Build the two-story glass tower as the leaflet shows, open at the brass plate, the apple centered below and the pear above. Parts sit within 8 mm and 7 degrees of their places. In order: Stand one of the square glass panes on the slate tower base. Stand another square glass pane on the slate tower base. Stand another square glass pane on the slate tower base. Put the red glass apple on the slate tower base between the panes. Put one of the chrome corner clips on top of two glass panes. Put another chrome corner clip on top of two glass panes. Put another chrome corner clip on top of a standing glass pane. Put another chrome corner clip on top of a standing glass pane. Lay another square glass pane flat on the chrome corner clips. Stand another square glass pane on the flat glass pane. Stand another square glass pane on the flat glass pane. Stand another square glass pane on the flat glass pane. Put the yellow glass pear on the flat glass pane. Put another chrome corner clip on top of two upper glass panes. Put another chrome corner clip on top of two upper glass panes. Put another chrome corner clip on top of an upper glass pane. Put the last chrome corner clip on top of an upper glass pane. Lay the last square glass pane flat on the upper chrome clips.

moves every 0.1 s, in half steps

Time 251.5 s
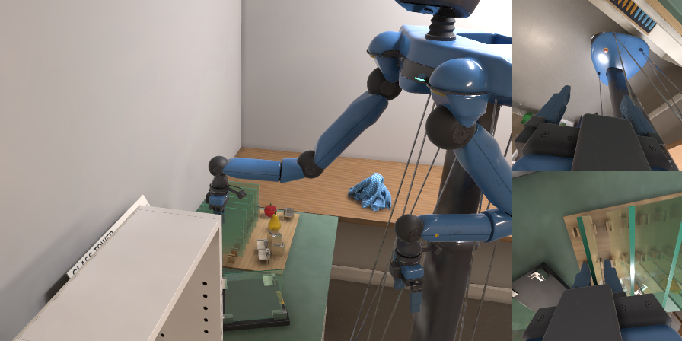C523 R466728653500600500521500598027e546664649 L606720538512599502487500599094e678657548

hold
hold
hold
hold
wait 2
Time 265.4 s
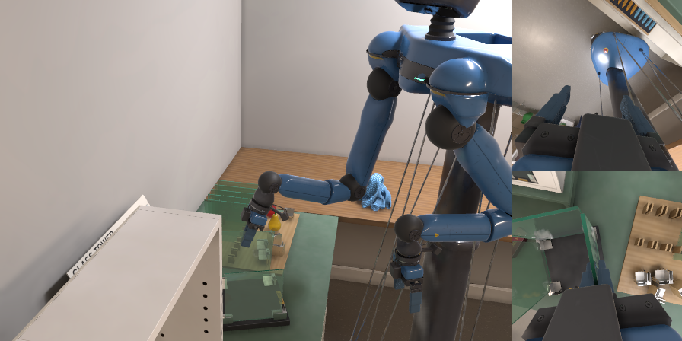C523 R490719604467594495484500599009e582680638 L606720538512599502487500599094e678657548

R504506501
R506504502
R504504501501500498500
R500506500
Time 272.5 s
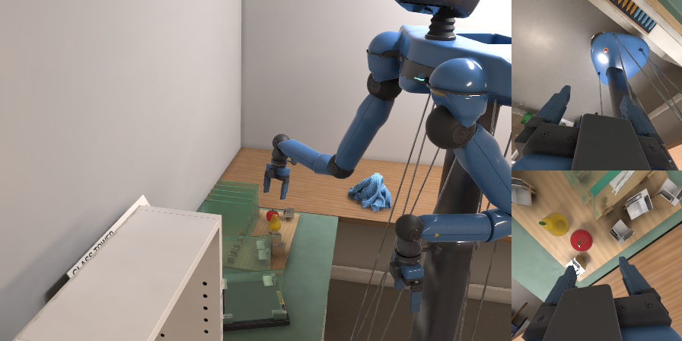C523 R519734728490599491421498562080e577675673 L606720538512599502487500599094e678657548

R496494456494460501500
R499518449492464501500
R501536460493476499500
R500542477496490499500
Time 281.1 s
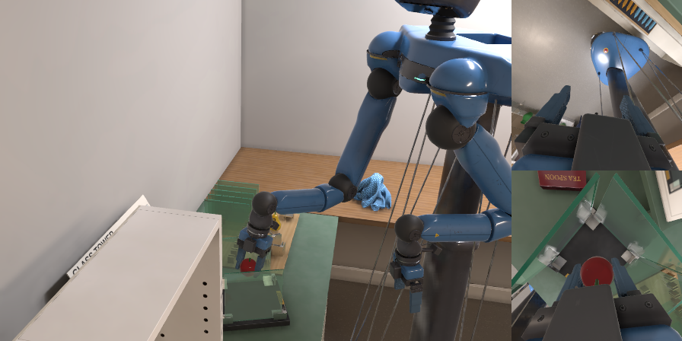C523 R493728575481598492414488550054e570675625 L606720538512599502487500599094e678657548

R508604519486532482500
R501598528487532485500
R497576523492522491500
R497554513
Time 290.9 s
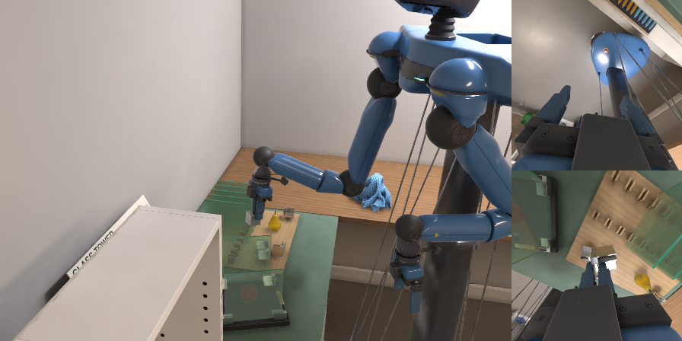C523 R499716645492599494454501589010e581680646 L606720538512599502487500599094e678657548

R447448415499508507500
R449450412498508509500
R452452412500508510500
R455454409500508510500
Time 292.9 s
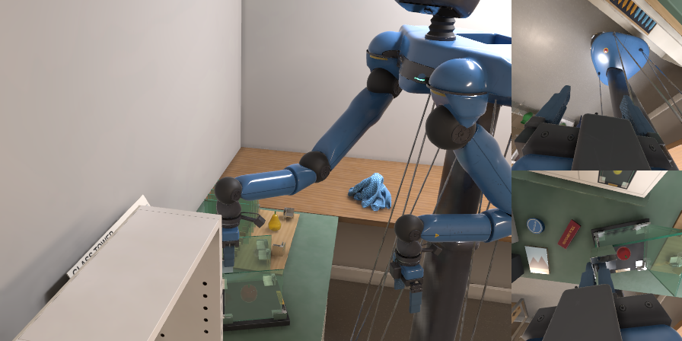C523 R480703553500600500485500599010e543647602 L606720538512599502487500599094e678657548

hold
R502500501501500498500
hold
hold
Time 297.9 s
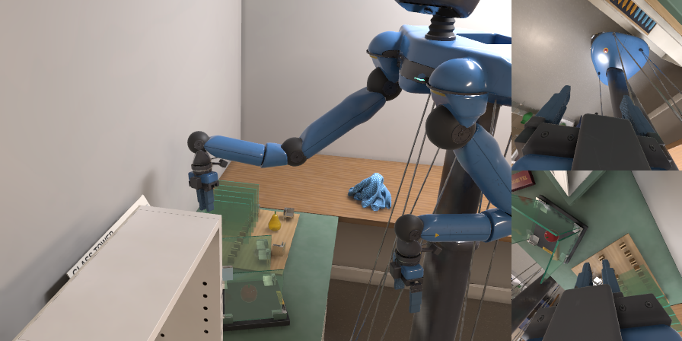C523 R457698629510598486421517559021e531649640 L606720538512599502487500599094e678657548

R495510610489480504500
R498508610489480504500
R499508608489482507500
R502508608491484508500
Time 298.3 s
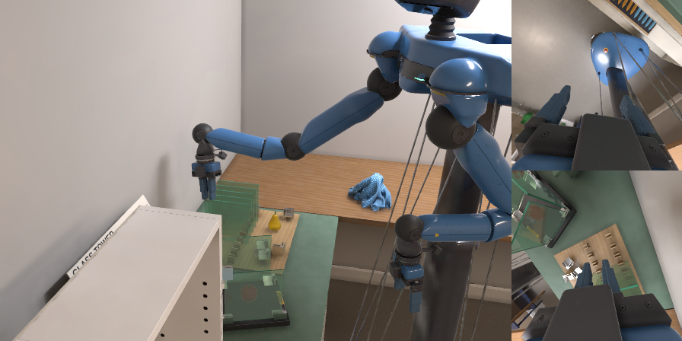C523 R457701653509597478413518545021e531650653 L606720538512599502487500599094e678657548

R505508611493486509500
R505504611496488512500
R508502610499492512500
R510502610500494510500
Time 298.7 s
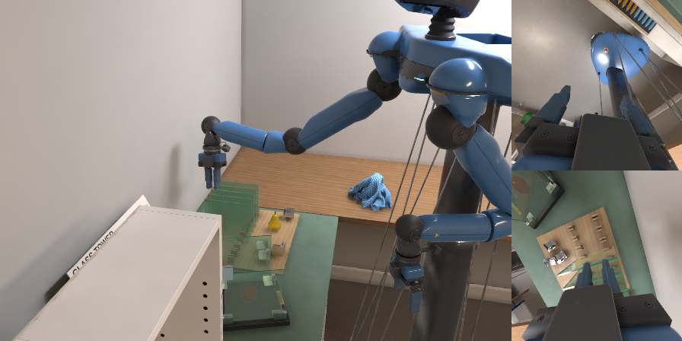C523 R459702678502597476408512537021e533649666 L606720538512599502487500599094e678657548

R512502611501494511500
R515500611505496514500
R514496605506500512500
R512496585507500508500
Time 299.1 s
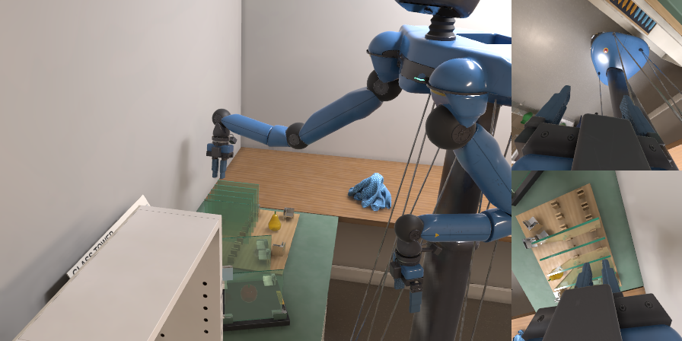C523 R463702702494597478407502535021e537648677 L606720538512599502487500599094e678657548

R510496561506500505500
R507498531
R501498508
hold
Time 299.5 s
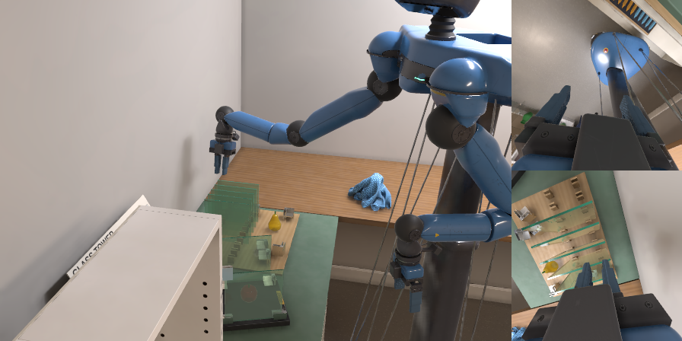C523 R464701708493598480406500535021e538647681 L606720538512599502487500599094e678657548

hold
hold
hold
B499499500
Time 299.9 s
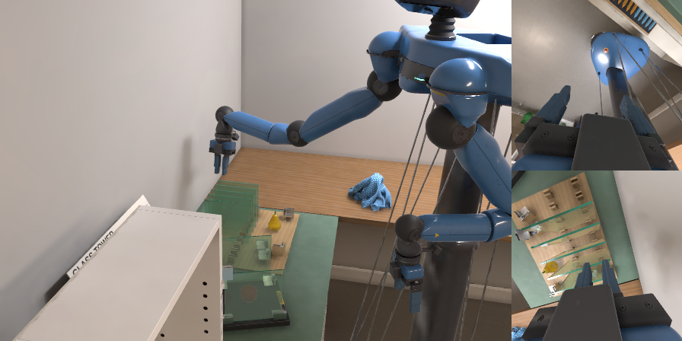C523 R464701708493598480406500535021e538647681 L606720538512599502487500599094e678657548

B494493500
B487486500
R503500505499500502500 B481479500
B477474500
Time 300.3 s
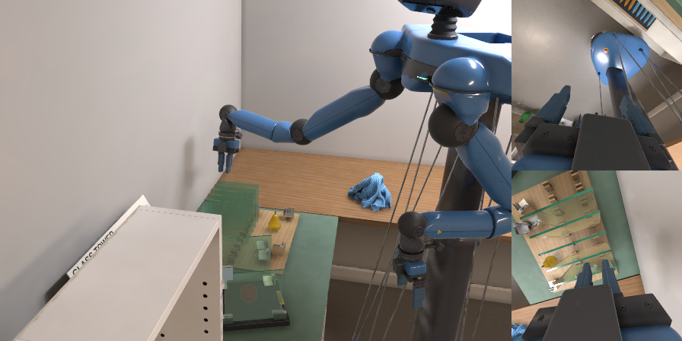C523 R468701714493598481406500535021e542648687 L611721545512599502487499599094e682657555

B475471500
B475471499
B476473499
B480477500
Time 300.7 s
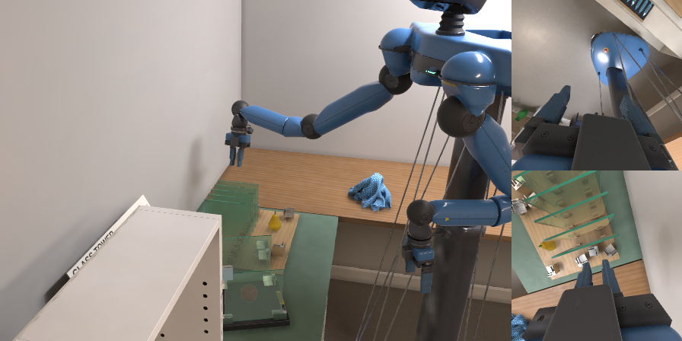C523 R479701730492598480407500536021e552648701 L621720560512599502487500599094e692657569

B485483501
B491490500
B496496500
hold
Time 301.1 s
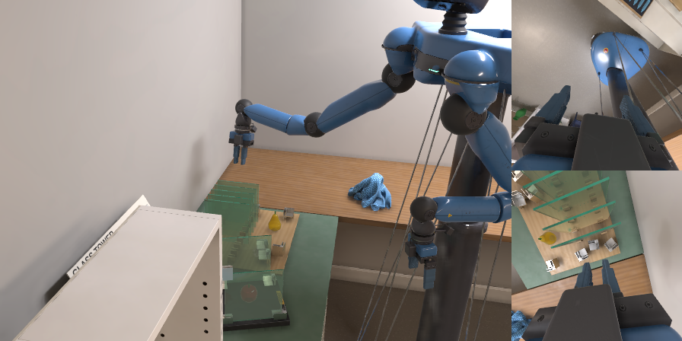C523 R482701734492598480406500535021e556648707 L624720564512599502487500599094e696657574

hold
hold
hold
hold
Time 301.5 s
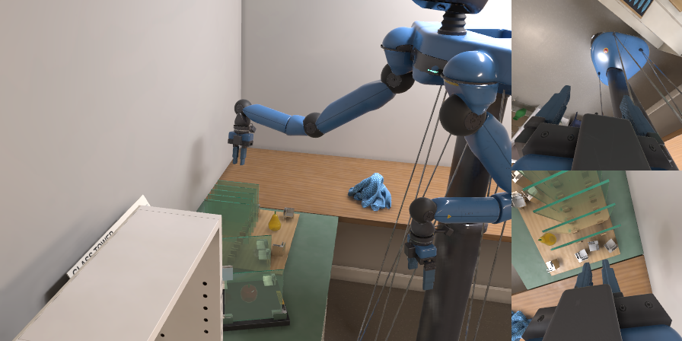C523 R481701733493598480406500535021e555648706 L623720563512599502487500599094e696657574

R502500501 L502500501
R500508500e500510500 L500508500e500508500
R500522497e500522500 L498522499e501522498
R500534497e500534500 L498534499e500534500
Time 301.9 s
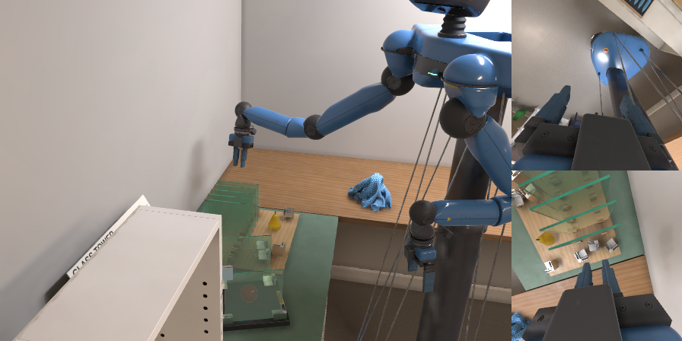C523 R481705734492598480406500535021e556650707 L624724564512599502487500599094e696659574

R500544500e500540500 L500544500e500538500
R499550502e500540500 L500550500e500540500
R500544503e500540500 L500544500e500540500
R502536501e500540500 L502538501e500540500
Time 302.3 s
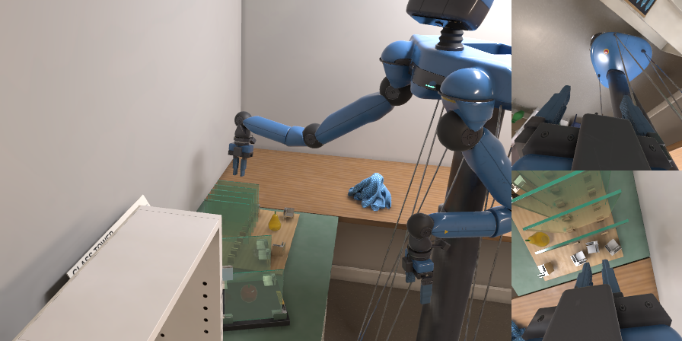C523 R481715734492598480406500535021e555659707 L623734564512599502487500599094e695668574

R501538498e500542500 L502538501e500540500
R500538497e500540500 L501538498e500540500
R500538500e500540500 L498538499e500540500
R500540500e500540500 L500540500e500540500
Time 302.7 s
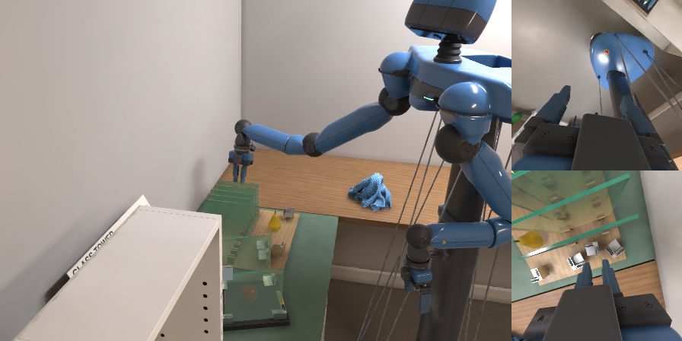C523 R481724734492598480406500535021e555668706 L623743564512599502487500599094e696677574

R500540500e500540500 L500540500e500540500
R500538500e500540500 L500538500e500540500
R500538500e500540500 L500538500e500540500
R500538500e500540500 L500540500e500540500
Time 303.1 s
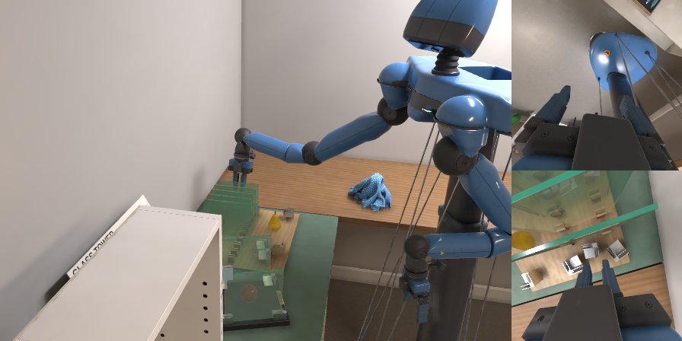C523 R481733734492598480406500535021e555677706 L624752564512599502487500599094e695686574

R500534500e500540500 L500534500e500540500
R500522500e500536500 L500522500e502536501
R500508500 L500510500
hold
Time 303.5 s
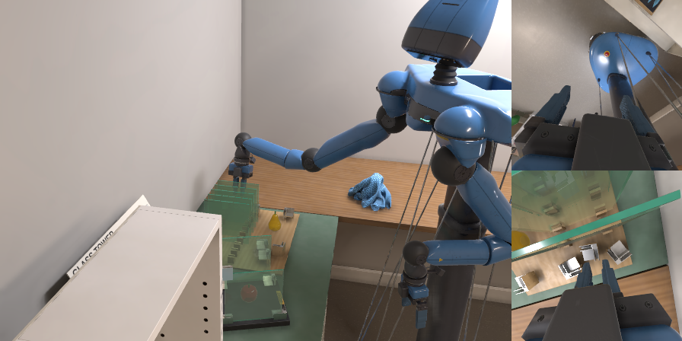C523 R481737734492598480406500535021e555684706 L623756564512599502487500599094e696693574

hold
hold
hold
R501514498
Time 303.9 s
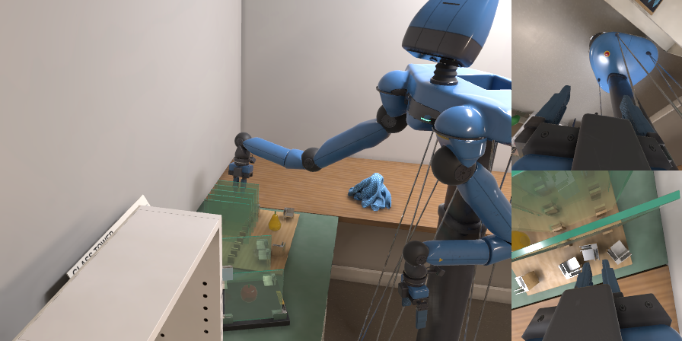C523 R481737734492598480406500535021e555683706 L623756564512599502487500599094e696693574

R500524497
R499526494
R498520496
R500512497
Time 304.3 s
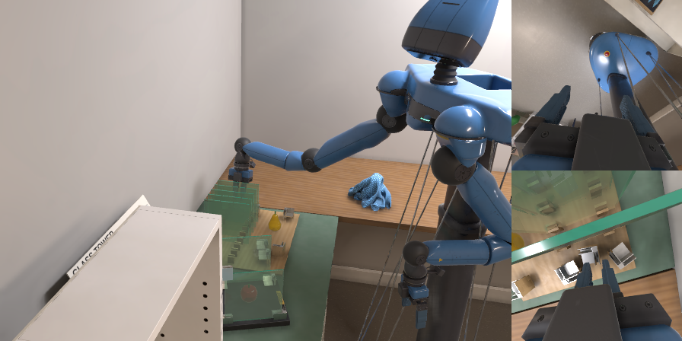C523 R481743733493598480406500535021e556684706 L623756564512599502487500599094e696693574

hold
hold
R498518496503500500500
R496538492
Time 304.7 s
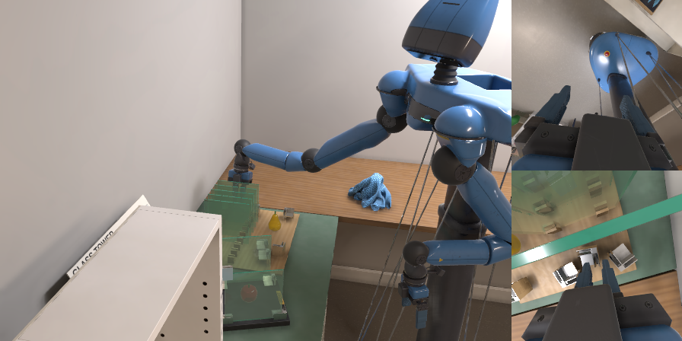C523 R481746732493598481406500535021e555684706 L624756564512599502487500599094e696693574

R497542490
R498536493500498500500
R500520497
hold
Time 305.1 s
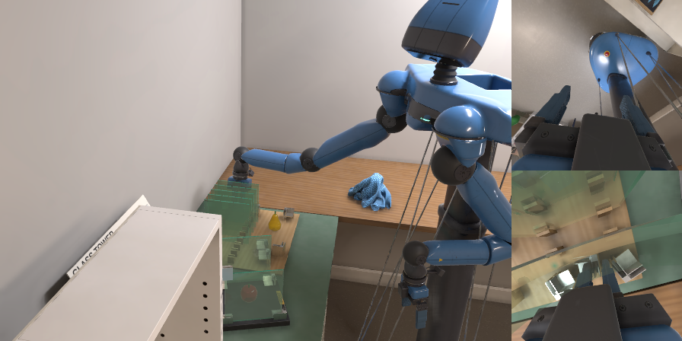C523 R480752731493598481406500534021e554683705 L623756564512599502487500599094e696693574

hold
hold
R500500500500500500478
hold
R500500500
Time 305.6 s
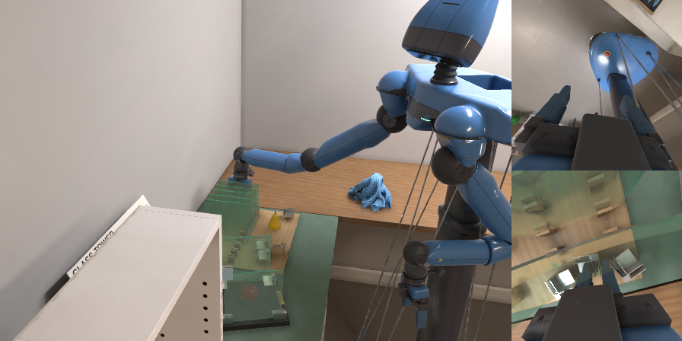C523 R480752731493598481406500534015e554683705 L623756564512599502487500599094e696693574

hold
hold
hold
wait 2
R500476500
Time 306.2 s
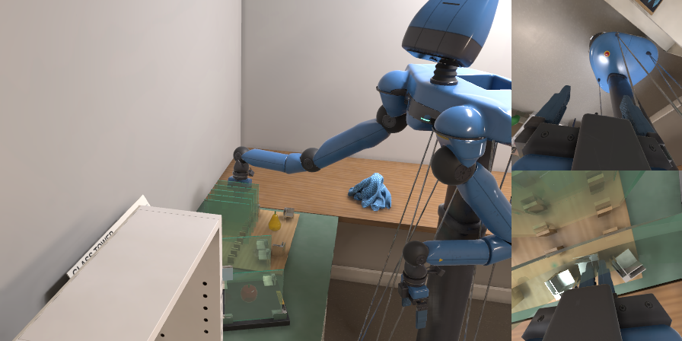C523 R480751731493598481406500534010e554683705 L623756564512599502487500599094e696693574

R500450500
R499434502500502500500
R498426506500504500500
R490418520502512501500
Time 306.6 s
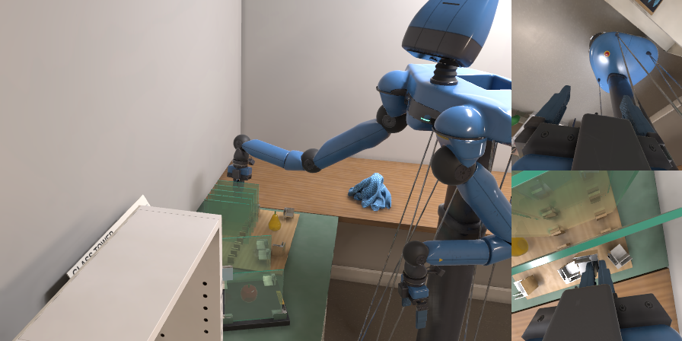C523 R480736732492598482407499537010e555684705 L623756564512599502487500599094e696693574

R478412534500522503500
R474408540502530504500
R470406538503534505500
R466404527505540507500
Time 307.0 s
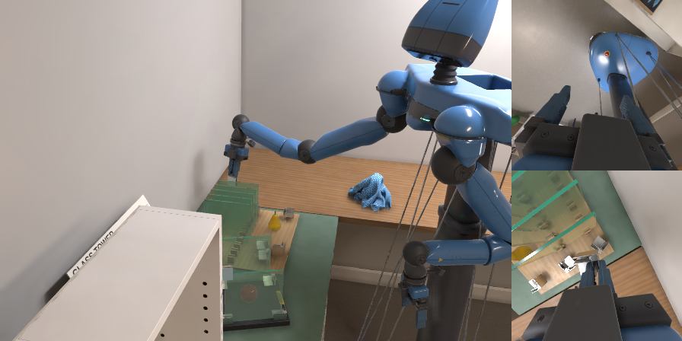C523 R474716740485598487419495558010e551676709 L623756564512599502487500599094e696693574

R460404515507544508500
R457416494507546508500
R451428475505548509500
R447444451504548511500
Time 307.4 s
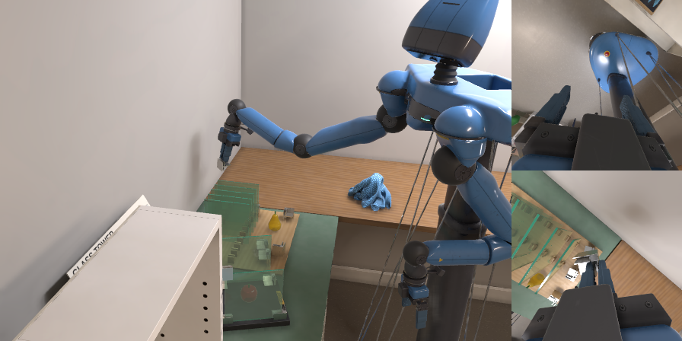C523 R463698738476597499446487583010e546670707 L623756564512599502487500599094e696693574

R445458431504544511500
R449472419504538511500
R457484415501532511500
R467494428500524510500
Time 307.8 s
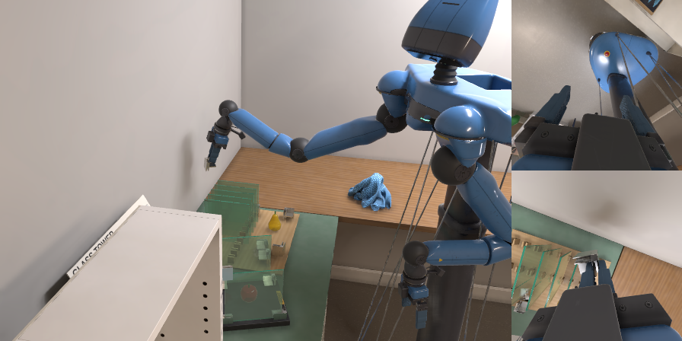C523 R452693720469595509472482594010e541669696 L623756564512599502487500599094e696693574

R478496450498516506500
R490498474
R498498493500502500500
hold
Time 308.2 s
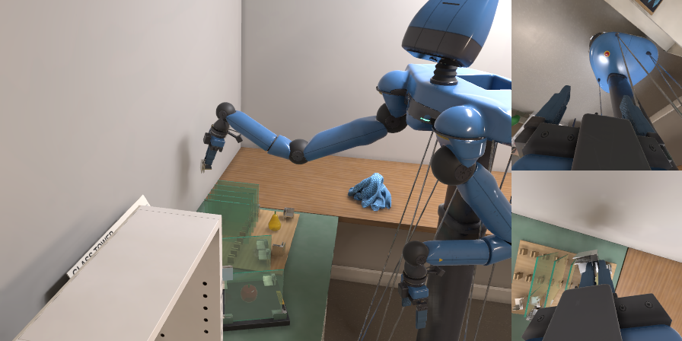C523 R450693716468594510477482596010e540670692 L623756564512599502487500599094e696693574

hold
L501498498
R500490500e500494500 L501492498e502492501
R500476500e500480500 L502478501e501478498
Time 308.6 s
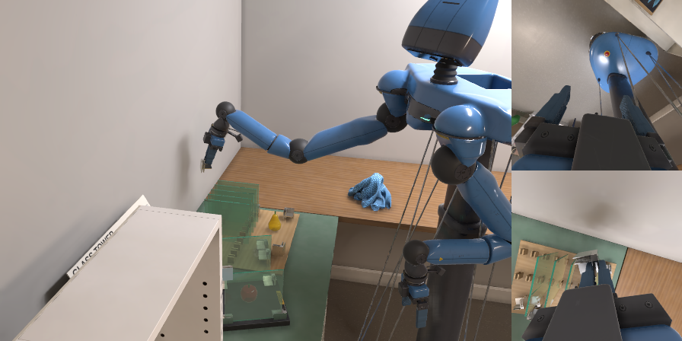C523 R450691716468594510477482596010e540669692 L624755564512599502487500599094e696692574

R502462501e500466500 L502462501e501466498
R502452501e500460500 L500452500e500460500
R502452501e500458500 L500454500e500460500
R501458498e500462500 L500460500e500460500
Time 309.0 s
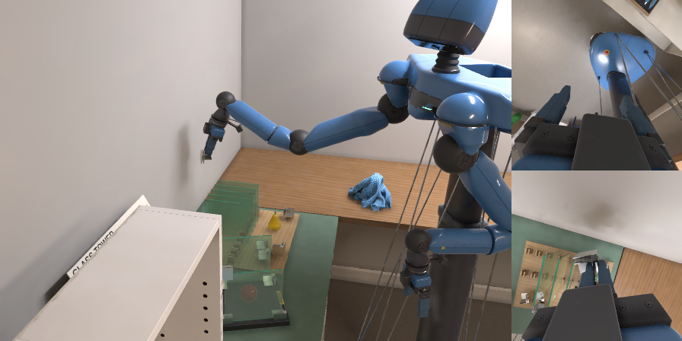C523 R450681716468594510477482596010e540660692 L624745564512599502487500599094e696684574

R501460498e500462500 L500460500e500460500
R500462500e501462498 L500462500e500460500
R500462500e500462500 L500462500e500460500
R500462500e500462500 L500460500e500460500
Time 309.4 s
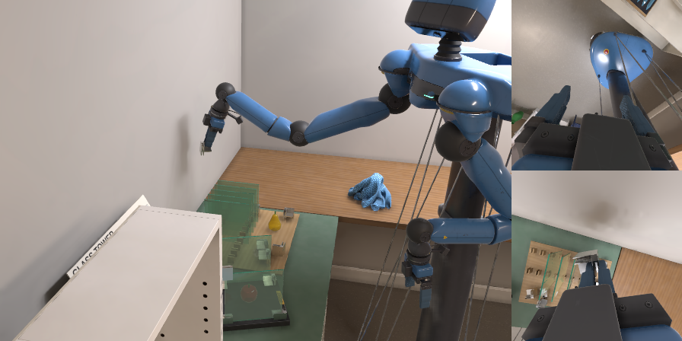C523 R450673716468594510477482596010e540651692 L624736564512599502487500599094e696675574

R500460500e500462500 L500460500e500460500
R500464500e503464500 L500466500e499460502
R501478498e504474498 L500480500e499468502
hold
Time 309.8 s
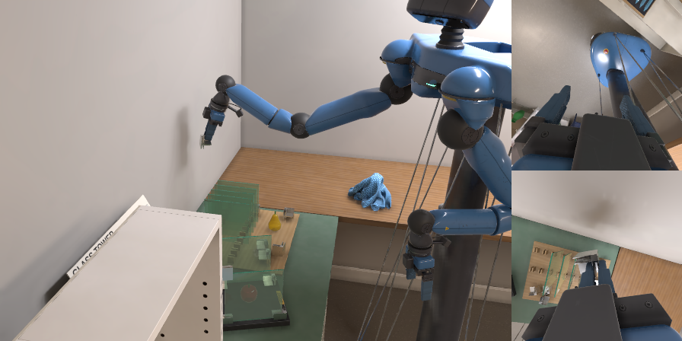C523 R450667715468594510477482596010e540644692 L623730564512599502487500599094e696667574

hold
hold
hold
hold
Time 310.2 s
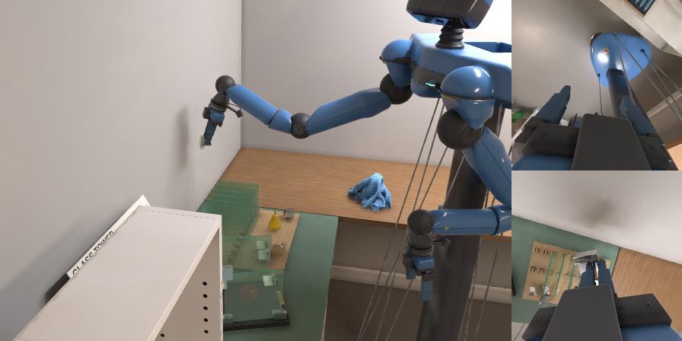C523 R450667715468594510477482596010e540644692 L623730564512599502487500599094e696667574

R494498475500504503500
R488500447498508506500
R483506421498512506500
R482510402497514508500
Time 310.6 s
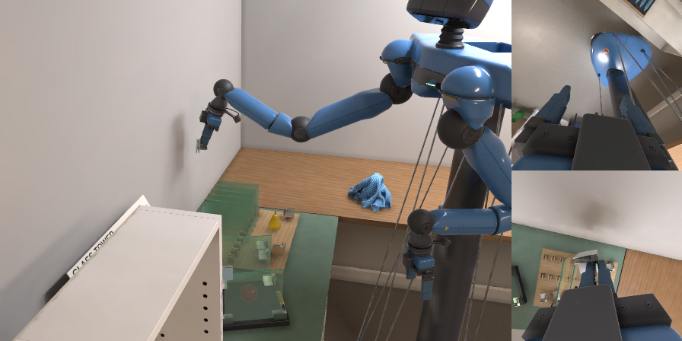C523 R447668702465593511485483597010e540645686 L624730564512599502487500599094e696667574

R486514395497512508500
R490516396496510505500 L501500498
R496518398495510503500
R502520397493508502500
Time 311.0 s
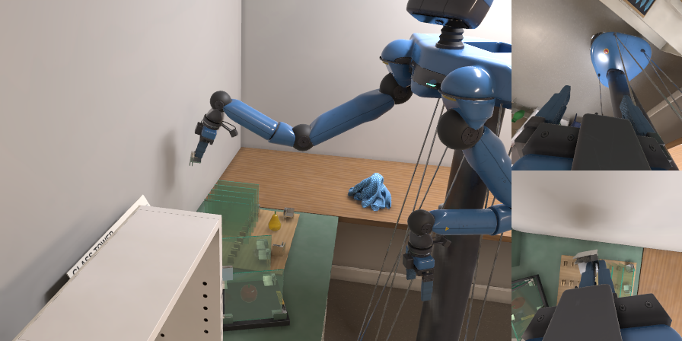C523 R445672679463592511493485599010e540649673 L624730564512599502487500599094e696667574

R506522398493504502500
R510524396494502501500
R516526396494502498500
R520528396494500498500
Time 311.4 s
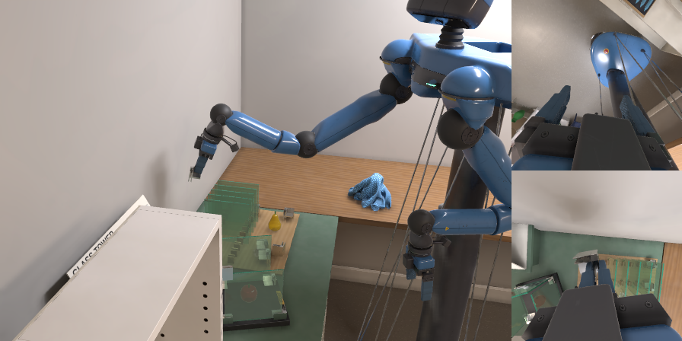C523 R447678656463593508496490599010e543651663 L624730564512599502487500599094e696667574

R525530400494500498500
R529530401494498495500
R534530405495496493500
R538530406495496493500
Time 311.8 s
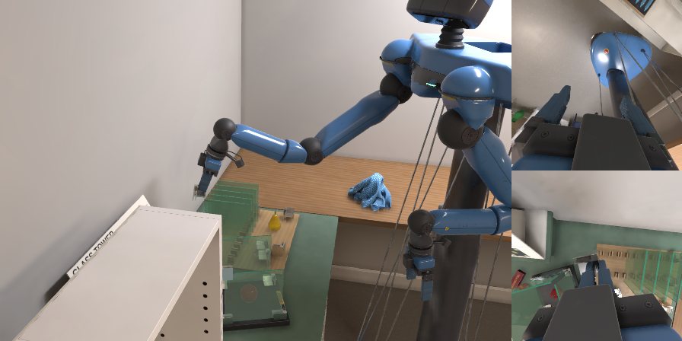C523 R454685634466594504494494600010e546654653 L624730564512599502487500599094e696667574

R543532406493496492500
R547534407495494491500
R552534411496492489500
R555532416497492488500
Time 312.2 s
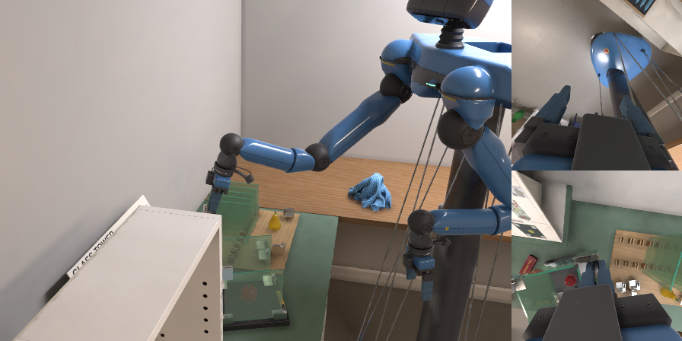C523 R464693613473596499489498599010e551656645 L624730564512599502487500599094e696667574

R552530427499494489500
R544528441497494490500
R528532464498496493500
R512536484
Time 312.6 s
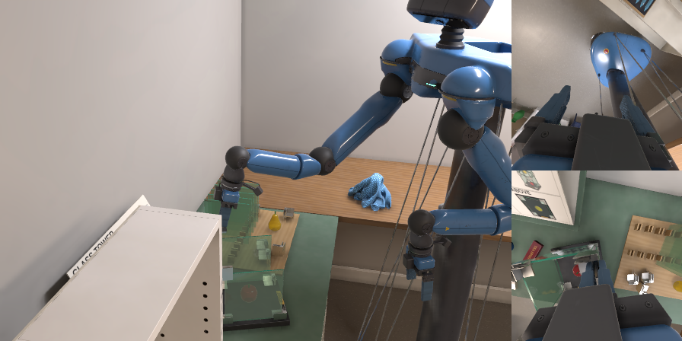C523 R472699602479598497485500599010e554657639 L624730563512599502487500599094e696667574

R504524495
hold
hold
hold
hold
